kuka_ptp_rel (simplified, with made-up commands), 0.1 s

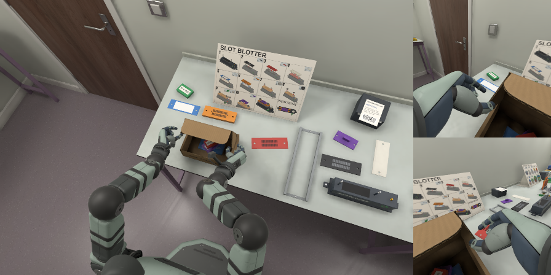R joints 137 0 49 104 63 21 87, 603 -48 167, 68 42 -59, 52 -85 -1, 15, tips 13 20 104, 13 59 105, 6 36 62, -8 34 55. L joints 153 -4 4 118 14 24 82, 603 199 165, 68 -44 -59, -54 -84 1, 15, tips 12 -20 105, 12 -59 105, 5 -36 62, -8 -34 55. Torso joints 701. Base. Camera 219 -181 1184, 35 23 -91, 33 -94 -11

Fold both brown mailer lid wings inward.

R: PTP_REL {A1 -0.90, A2 -0.76, A3 -0.26, A4 -1.30, A5 -0.28, A6 0.14, A7 -0.23}
R: GRIP(12.3)
L: PTP_REL {A1 -1.23, A2 -0.35, A3 0.27, A4 -1.14, A5 0.43, A6 0.01, A7 0.47}
L: GRIP(10.4)
L: SET_thumb({thumb_x 0.0, thumb_y -1.0, thumb_z 0.0})
